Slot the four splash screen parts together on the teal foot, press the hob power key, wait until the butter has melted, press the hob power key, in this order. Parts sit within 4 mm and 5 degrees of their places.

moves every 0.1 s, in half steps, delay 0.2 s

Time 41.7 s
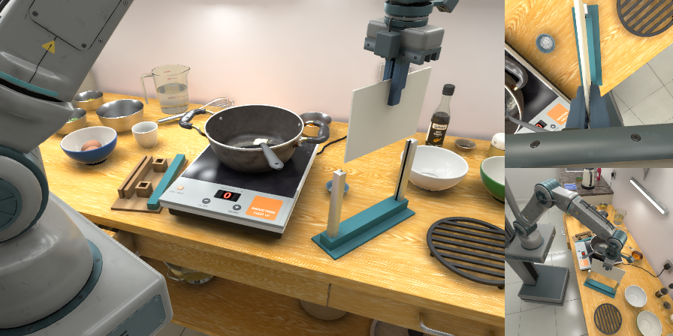C533 R555566404500600500554500416003e481484366

R493514497
R495516497
R500514498
R500514500
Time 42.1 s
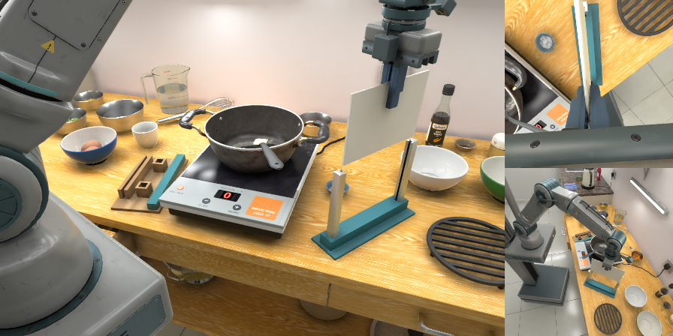C533 R554568404501600501554500416003e480484366

R500512500
R500508500
R500502500
hold
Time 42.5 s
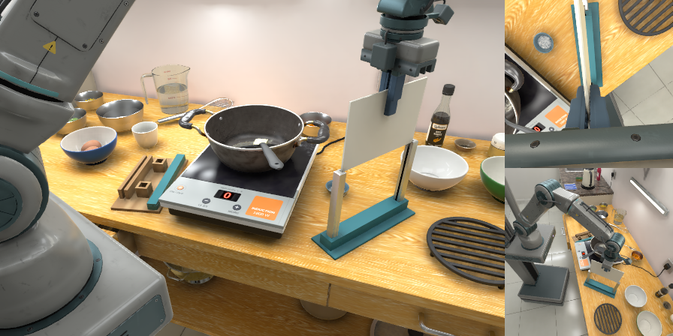C533 R554571404500600501554500416003e481485366

hold
hold
R500516500
R500536500
R500558500
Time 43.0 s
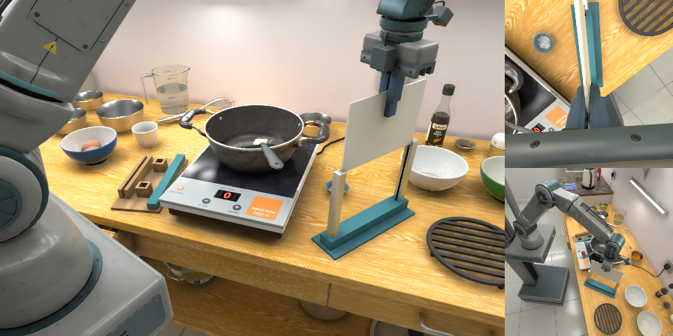C533 R554571404501600501554500416003e481485366

R498570498
R498582498
R500584498
R500580500
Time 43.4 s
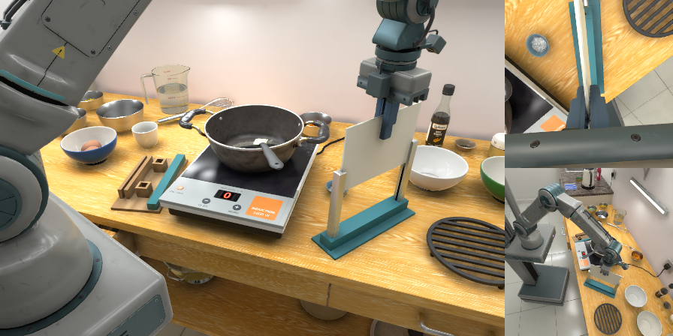C533 R554584404500600501554500416003e484488368

R500570500
R498556500
R498542498
R500528498
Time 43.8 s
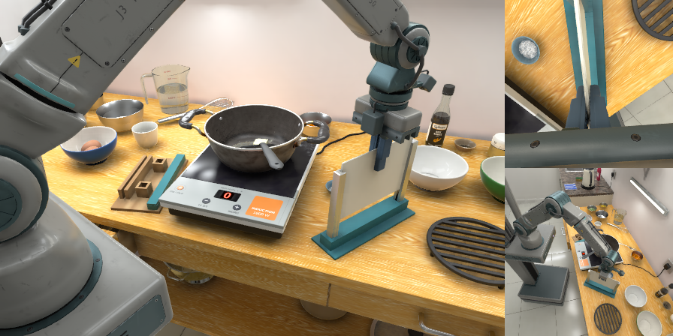C533 R554601404500600501554500416003e489495371

R500518500
R500512500
hold
R500502500
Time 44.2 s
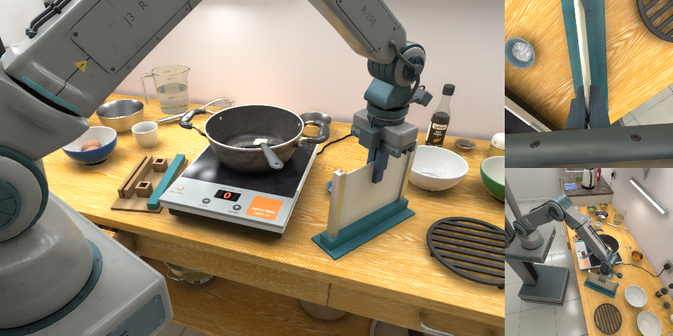C533 R554607404500600501554501416003e491498372

hold
hold
R500500500498500500523
hold
hold
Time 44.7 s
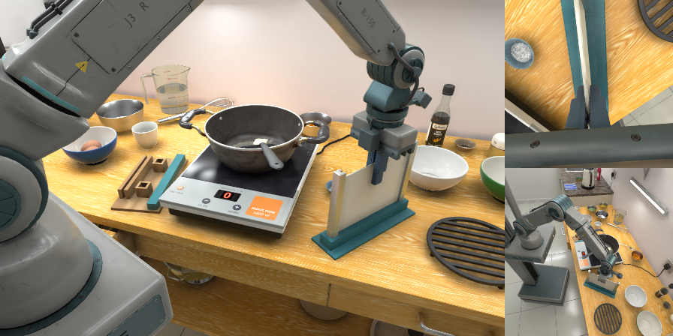C533 R554607404501600501554500416003e491498372

hold
hold
R500498500
hold
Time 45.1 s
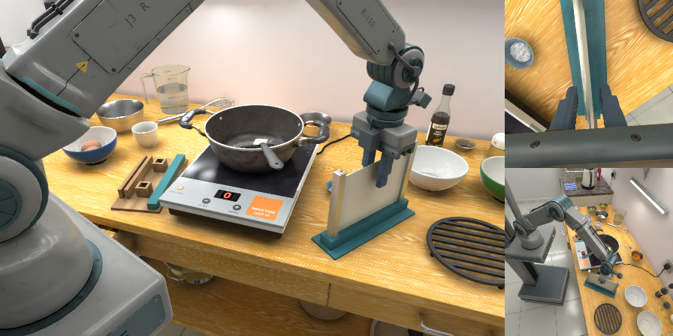C533 R554607404500600500554500416026e491499372

hold
hold
R500480500
R498456500
R494430501
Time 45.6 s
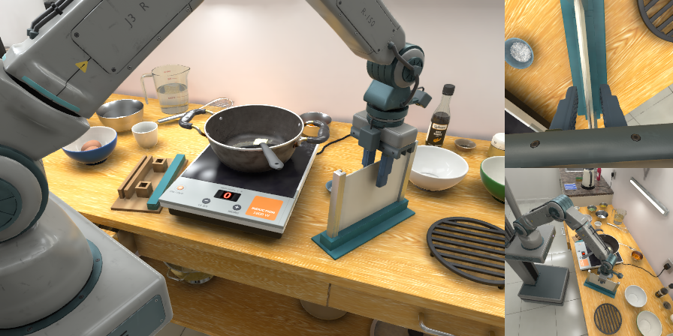C533 R554607404500600500554500416026e491498372

R487418505
R456426515500494500500e458450482
R424444526500488500516
R403462534500482500500
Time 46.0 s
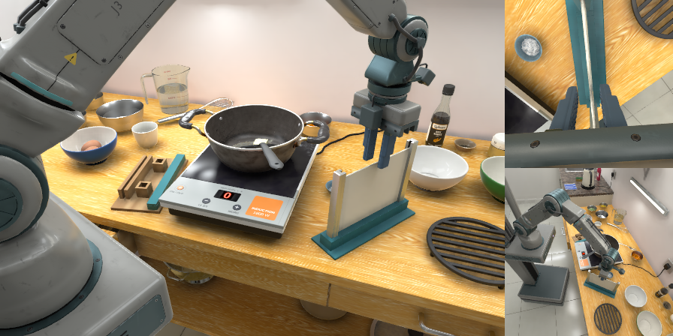C533 R553594405501600500554500416026e486492370

R396474538500478500500
R391482537500476502500
R391486537500476502500
R391492537500476502500
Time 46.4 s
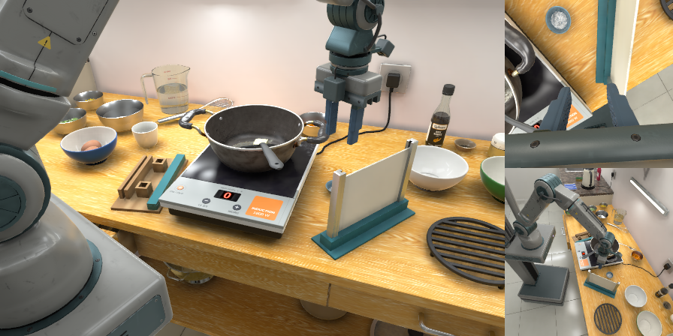C533 R534585411501600500564499423042e474481368

R391494537500476500500
R391496537500476500500
R391496537500476502500
R391500537498476502500
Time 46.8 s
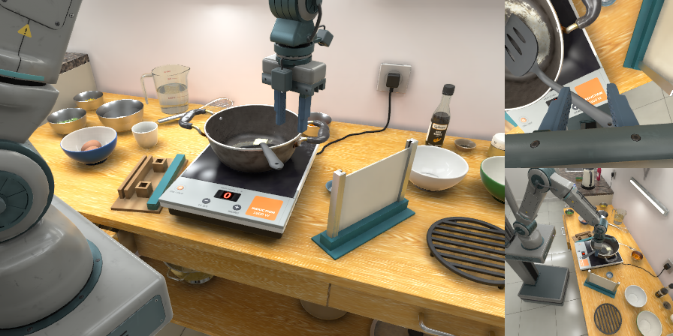C533 R511583419501600500577500436042e462474368

R391502537498476500500
R390504539500476500500
R391506537500476502500
R393510536500476502500
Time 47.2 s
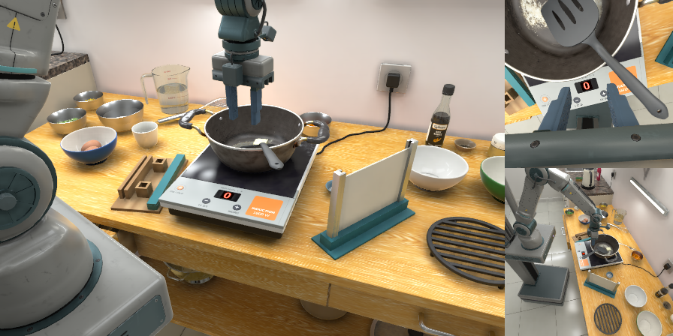C533 R488583426501600500587499451042e453471368

R393516536500476500500
R391524537500476500500
R395530534500476502500
R404542530500476502500
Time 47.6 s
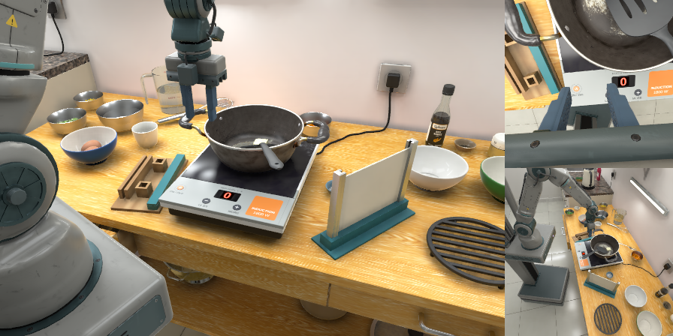C533 R465586434501600500594499467042e446470372

R415552526500480500500
R439558521500488500500
R464556514500494500500
R485544505
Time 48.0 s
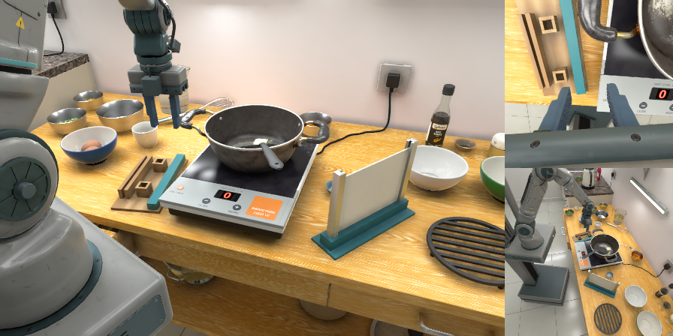C533 R444594441500600500599500483042e441474380

R494528501
R498514498
hold
hold
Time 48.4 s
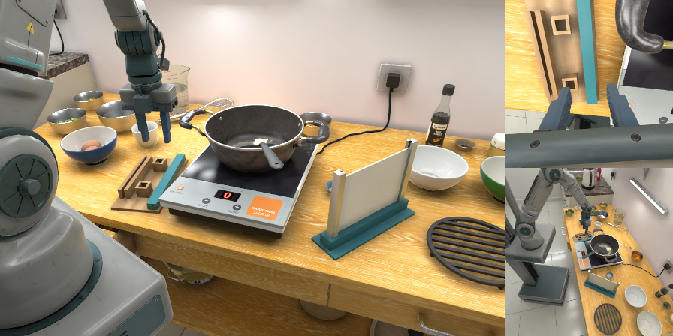C533 R439604443500600500599500486042e440478388

hold
R502518500
R502540500
R502564500
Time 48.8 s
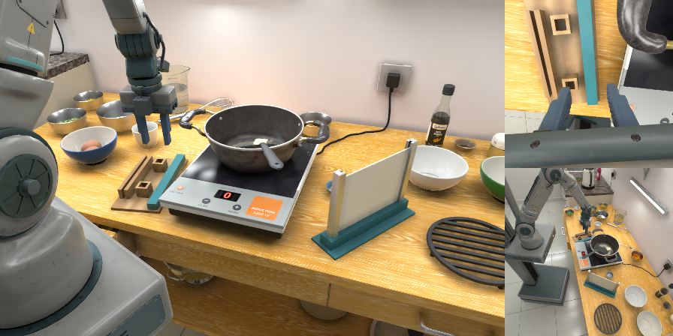C533 R439604443500600500599500486042e440478388

R500578500502500500500
R500584500
R502582500
R502570500
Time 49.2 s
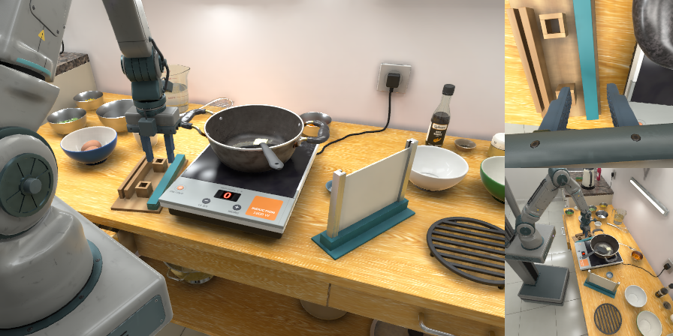C533 R439619443500600500599500486042e441485396

R502556498502500498500
R500538498
R500522500
R500510500
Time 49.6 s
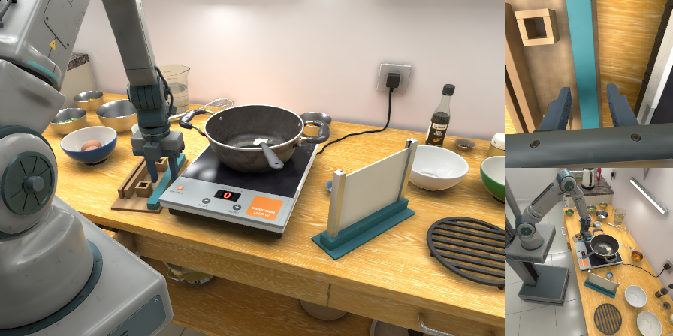C533 R439633443501600501599499486042e441495406

hold
hold
R500500500500500500460
R500500500500500500460
R500500500500500500460
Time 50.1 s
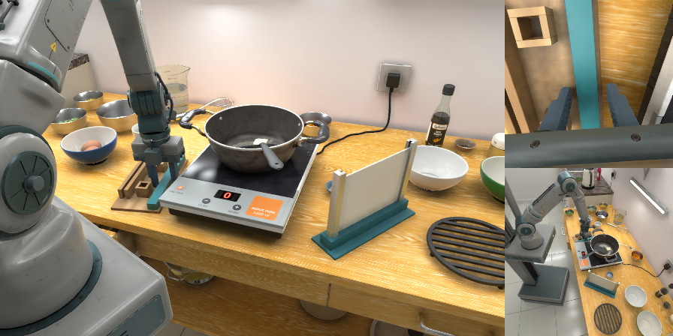C533 R439635443501600501599499486042e440497408

R500498500500500500490
R502498500500500500490
R502500500500500500490
R500500500
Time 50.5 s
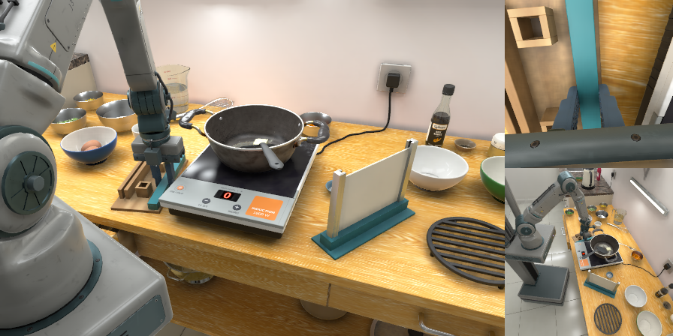C533 R439635443501600501599499486022e440497408

hold
hold
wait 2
R500482500
R500460500
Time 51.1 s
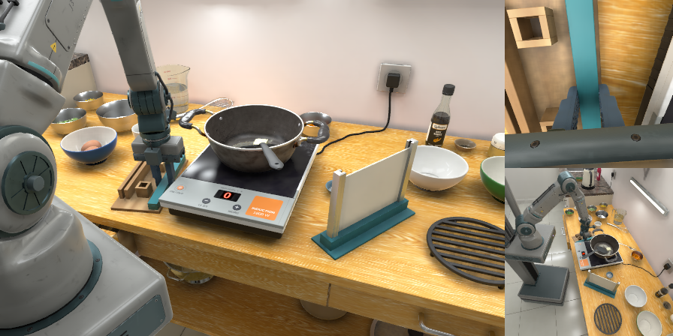C533 R439635443501600501599499486022e440497408

R498434500
R496418501500500502500
R494402501
R496392503
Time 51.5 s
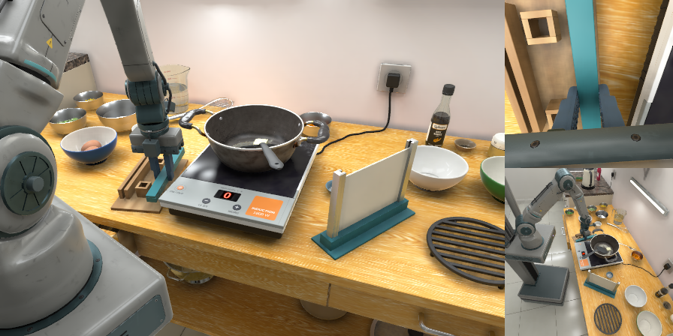C533 R439627443501600501599499486022e440491403

R498388502
R502390502
R514392497500504500500
R529396490500506500500
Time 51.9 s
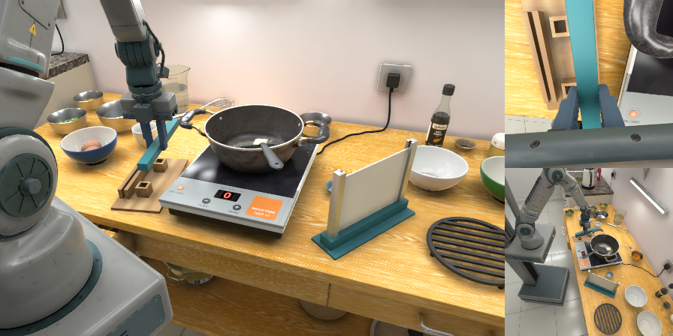C533 R438605443501600501599499486022e440479389

R549408482500512500500
R568424476498520502500
R586442470498524502500
R595460466500522500500
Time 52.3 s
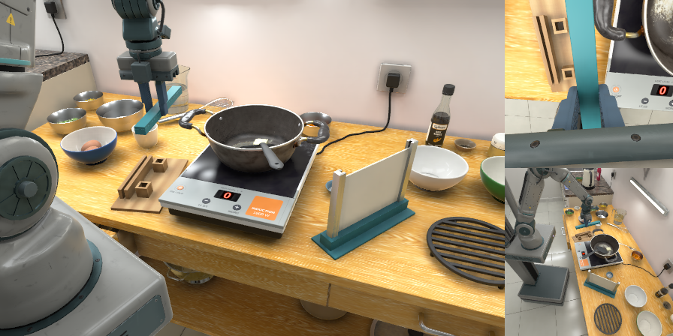C533 R444583441501600502598499481022e439469373

R601476463500522498500
R603486462500522498500
R604494462500524500500
R604498462500524500500
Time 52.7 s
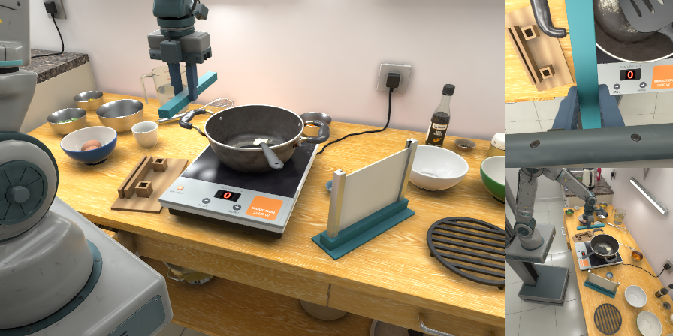C533 R463574434501600501594500465022e441467365

R606500462500522500500
R604502460498522500500
R604502460500522500500
R604502462500524498500
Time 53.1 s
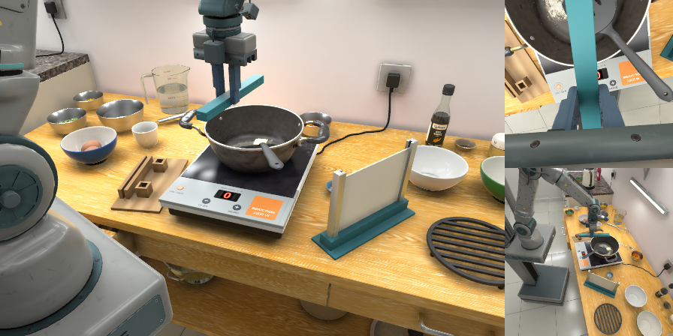C533 R486573426500600501586500450022e448467363

R604502460500524498500
R603504462500522500500
R604506460500522500500
R604510460500522498500
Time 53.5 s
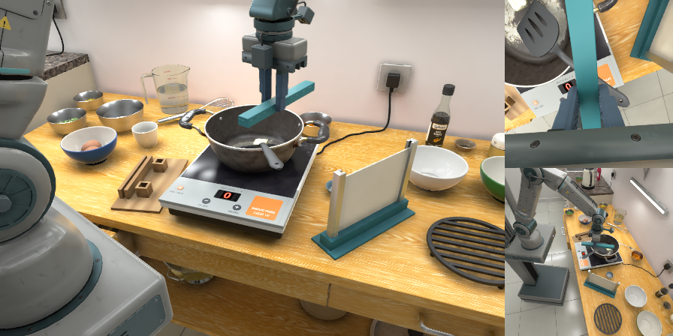C533 R508574418500600500576500435022e456470364

R602512461500522498500
R601516463500522500500
R597524466500522500500
R587532468500518500500
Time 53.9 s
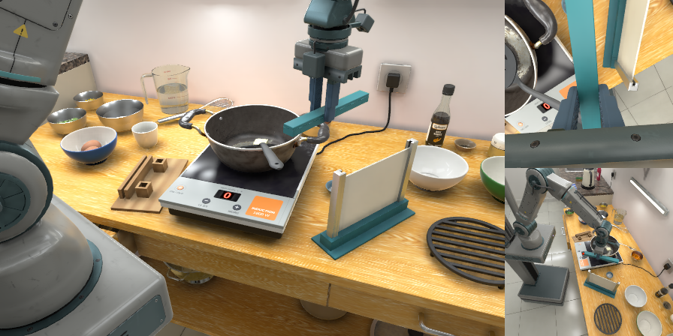C533 R530575409500600500565500424022e467476366

R564540474500510498500
R541544483500504498500
R519536494
R506524499
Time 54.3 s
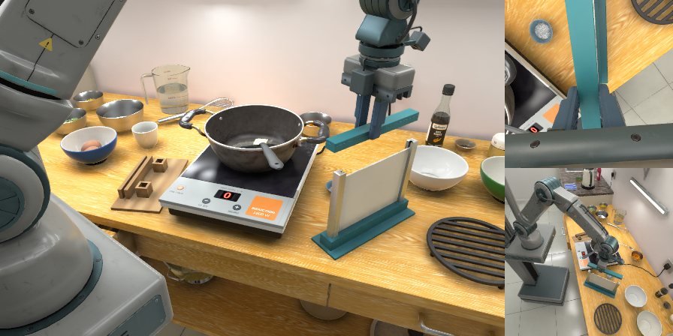C533 R548582403500600500555500416022e479484367

R498512500
hold
hold
hold
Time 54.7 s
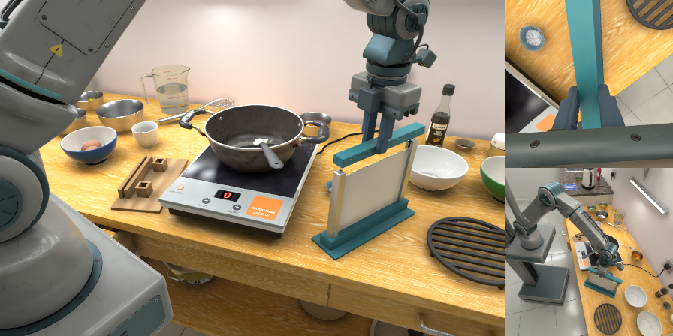C533 R551588402500600500554500416022e483487368

R498506498
R498512498
R498514498
R498510498
R500510500
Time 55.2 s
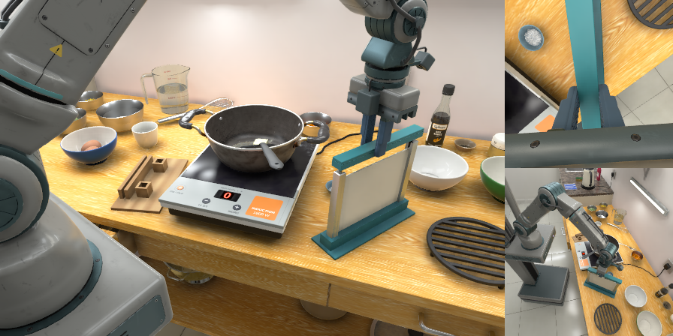C533 R550589402500600500554500416022e483488368

R500510500
R500510500
R498510500
R498512500
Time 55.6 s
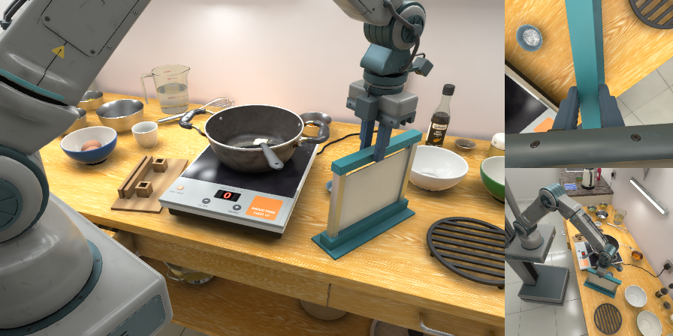C533 R550591402500600500554500416022e483488369

R498512500
R498510500
R500510500
hold
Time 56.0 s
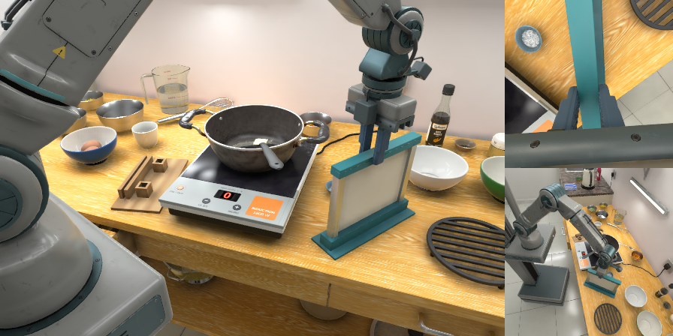C533 R550593402501600500554500416022e484489369

R500506500
R498504500
hold
R498502500498500502520
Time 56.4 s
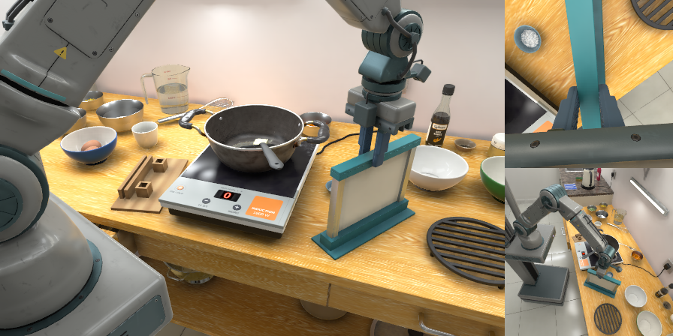C533 R550594402501600500554500416022e484489369

R500500500
R500496500
hold
hold
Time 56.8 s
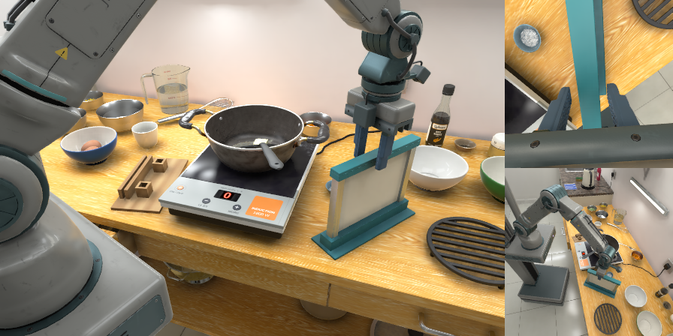C533 R550594402500600500554500416042e484490369

hold
R500482500
R494462501
R469452506
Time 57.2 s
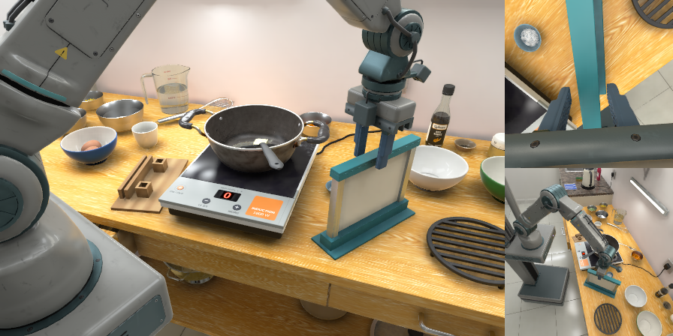C533 R550594402500600500554500416042e484489369

R439454513500500500460
R414464518500500500460
R400474521500500500466
R394484522
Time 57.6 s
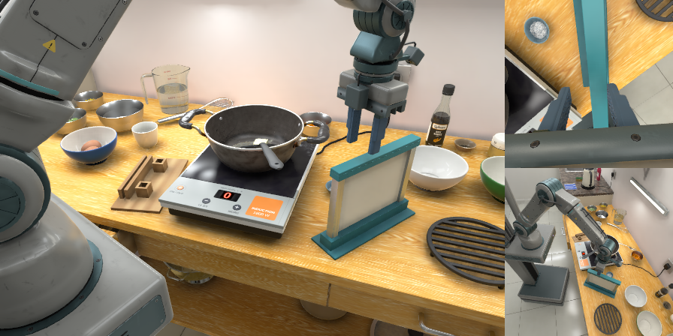C533 R543585403500600500554500416034e478483368

R394488522
R394492522
R394496522
R394498522
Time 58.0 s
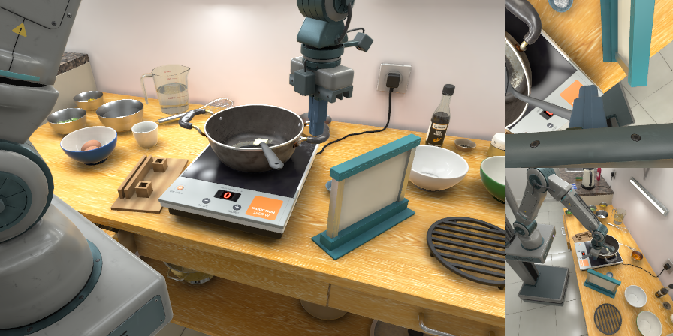C533 R521582408500600500554500416000e463474366

R394500522
R394504520
R394510520
R396518521
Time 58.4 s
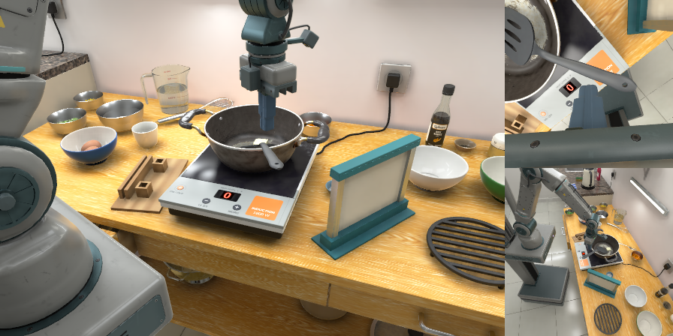C533 R499581412500600500555500416000e452469364

R398526521
R402538520
R408550519
R420566517
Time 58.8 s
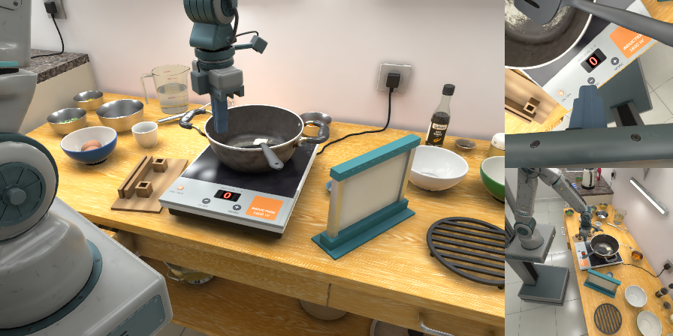C533 R477585416500600500555500416000e443466364

R431578512
R449586509500500500500
R466588505
R482580504
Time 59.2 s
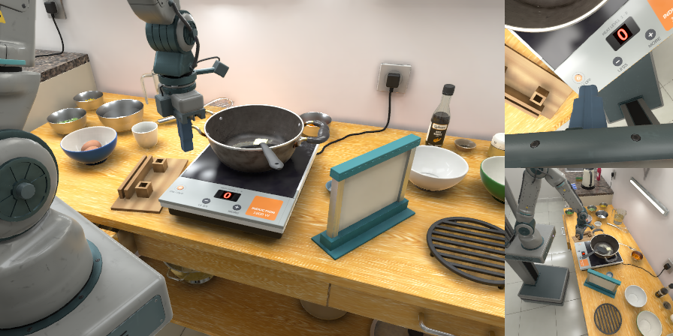C533 R459598420500600500555500416000e441470373

R492564502
R498542498
R500526498
hold
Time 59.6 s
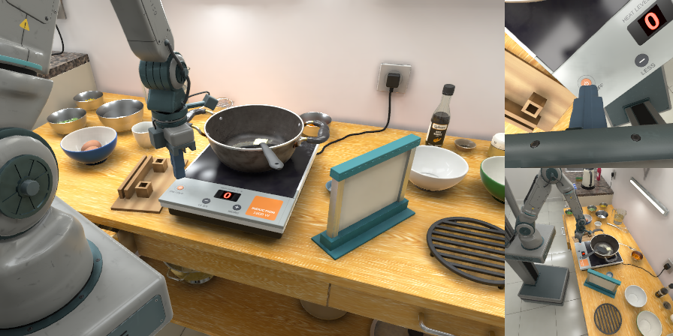C533 R454615421500600500555500416000e443478386

hold
hold
R500500500
hold
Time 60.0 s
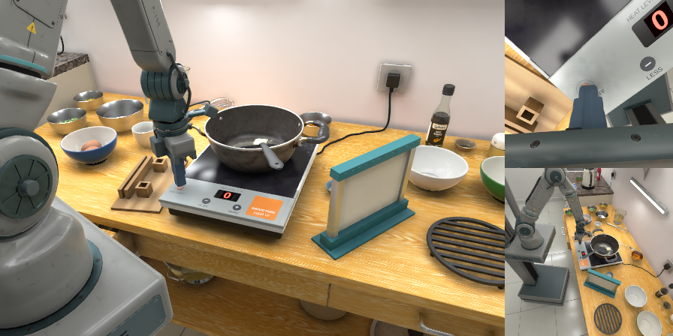C533 R454619421500600500555500416000e444480389

R498504502
R498506502
R498508502
R498506502
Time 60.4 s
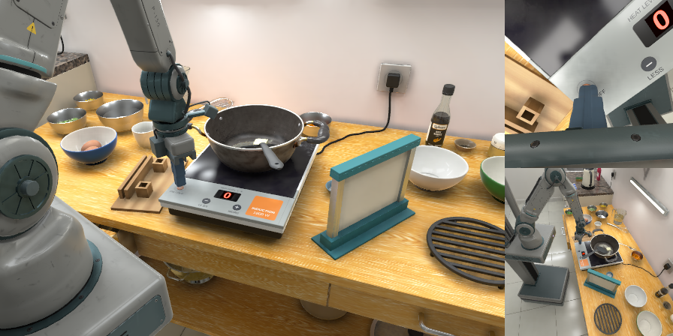C533 R454619421500600500555500416000e444480389

R498506502
R500506500
R500506500
R500504500
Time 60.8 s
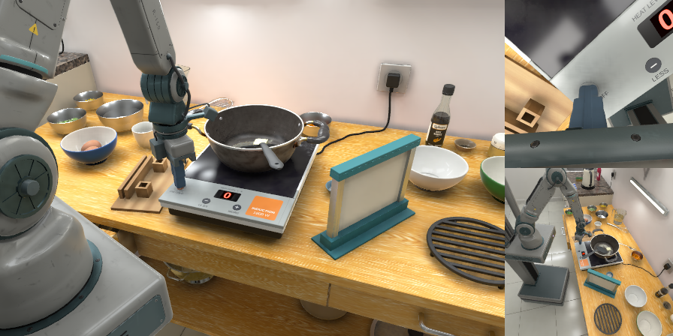C533 R454621422500600500554500416000e444481391

R500504500
R502504500
R502506500
hold
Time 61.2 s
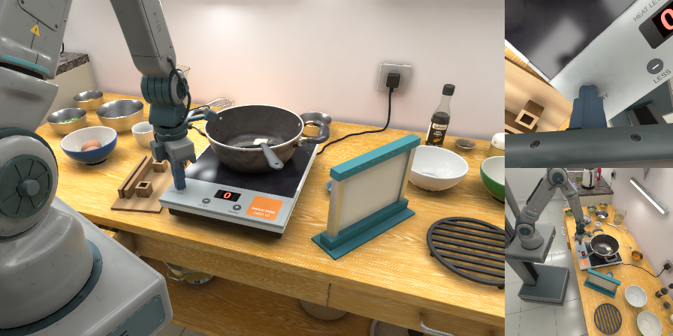C533 R454622422500600500555500416000e445482392

R502508500
R502510500
R500500500
hold
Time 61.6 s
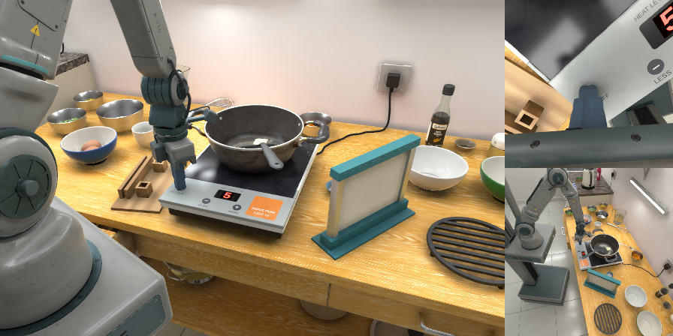C533 R454622422500600500555500416000e445482392

hold
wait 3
R502496500
R502488500
R502480500
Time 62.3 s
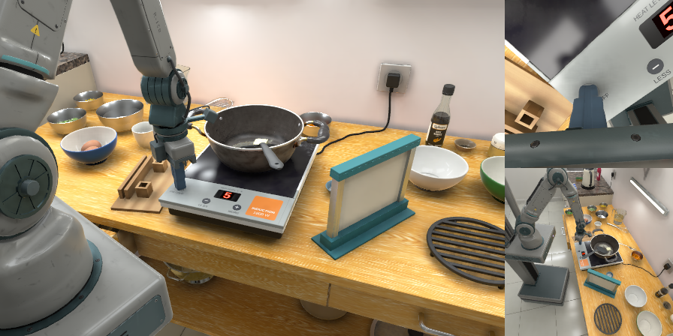C533 R454622422500600500555500416000e445482392

R500476500
R500484500
hold
hold
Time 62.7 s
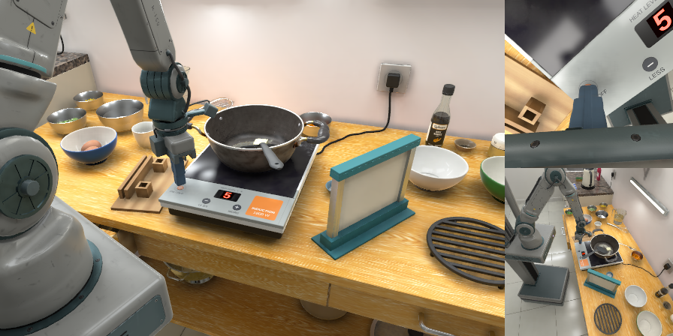C533 R454618422500600500555500416000e444480389

hold
hold
hold
hold
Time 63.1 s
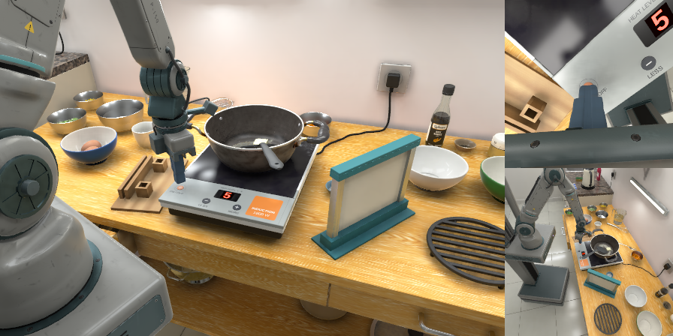C533 R454617422500600500555500416000e444479388

hold
hold
hold
hold
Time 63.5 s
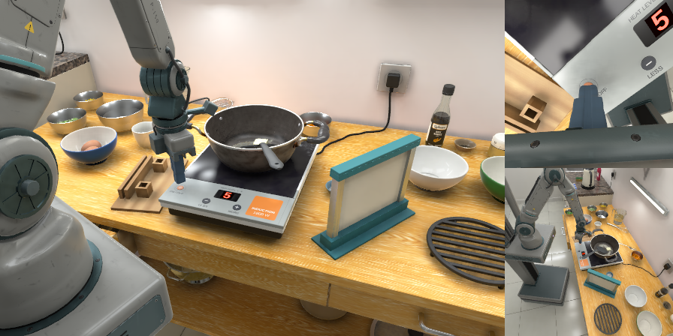C533 R454617422500600500555500416000e444479388

hold
hold
hold
hold
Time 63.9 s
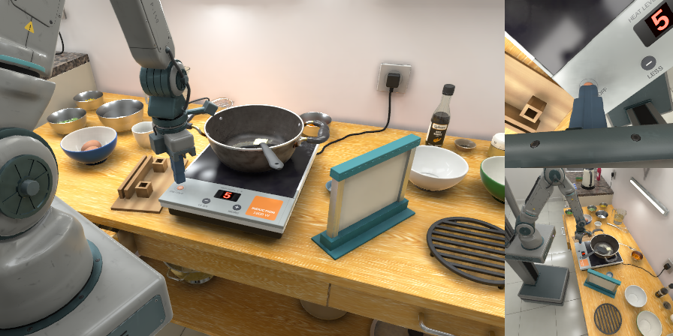C533 R454617422500600500555500416000e444479388

hold
hold
hold
hold
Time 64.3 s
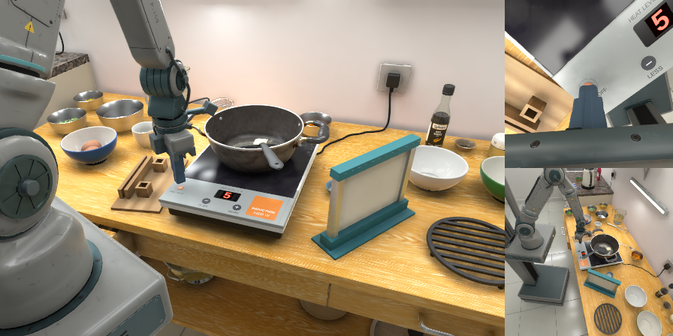C533 R454617422500600500555500416000e444479388

hold
hold
hold
hold
